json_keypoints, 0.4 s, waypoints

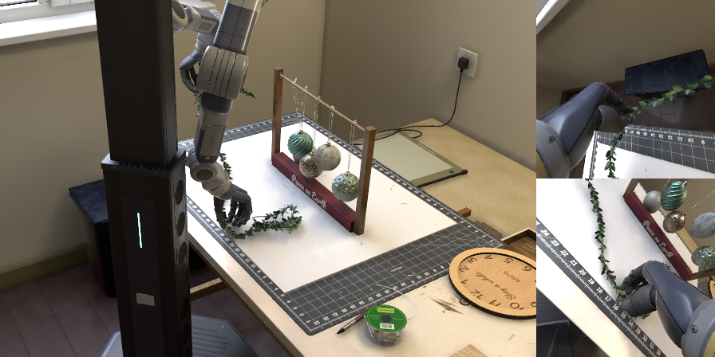R 29 -154 90, -8 4 -100, 87 -48 -9, 14, tips 15 32 124, 21 62 125, 4 61 126, -13 61 122, -28 63 110. L 556 80 221, -5 -17 -98, -26 -95 18, 0, tips 15 -41 124, 22 -52 126, 6 -52 126, -12 -47 122, -28 -49 109. Camera -1387 -538 1088, 84 17 -51, 21 -98 3
{"right": {"points": [37.8, -159.0, 209.7, 13.6, -146.1, 91.6, 43.5, -162.7, 88.6], "thumb": [14.9, 32.2, 124.1], "index": [20.9, 62.0, 125.2], "middle": [3.8, 61.0, 125.6], "ring": [-12.8, 60.6, 122.0], "little": [-27.6, 62.6, 109.6]}, "left": {"points": [562.1, 100.8, 339.0, 553.7, 70.8, 222.7, 558.8, 89.8, 219.1], "thumb": [15.3, -40.7, 124.3], "index": [21.8, -51.8, 126.0], "middle": [5.8, -51.6, 125.5], "ring": [-12.2, -47.0, 121.5], "little": [-27.5, -49.1, 108.9]}}

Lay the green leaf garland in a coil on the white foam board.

{"right": {"points": [37.9, -159.3, 203.4, 18.8, -149.1, 84.8, 38.8, -160.3, 82.8], "thumb": [14.8, 37.5, 124.2], "index": [20.9, 55.7, 125.3], "middle": [3.8, 52.7, 125.3], "ring": [-12.8, 51.5, 121.6], "little": [-27.7, 53.4, 109.2]}, "left": {"points": [561.9, 100.5, 339.2, 553.7, 70.7, 222.8, 558.8, 89.7, 219.3], "thumb": [20.7, -80.1, 100.6], "index": [18.8, -28.0, 113.8], "middle": [5.0, -39.9, 118.7]}}
